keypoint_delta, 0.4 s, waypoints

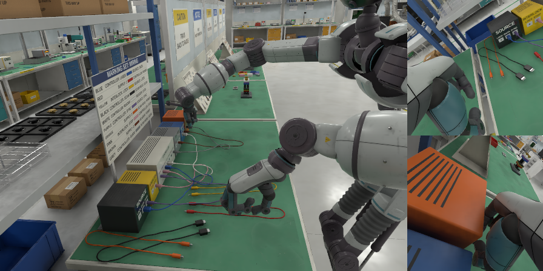R -105 630 1560, 1 100 0, 29 0 96, 0, tips 17 46 134, 28 67 137, 9 54 87. L 88 491 593, -1 100 -1, 100 1 3, 10, tips 24 -37 133, 26 -80 136, 8 -54 93. Base. Camera 675, -2 40 92, 100 5 0

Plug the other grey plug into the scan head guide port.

R500504500t501497500i501503500m500500501 L499500500505501501496501500t500500500i500500500m500500500 B500500500
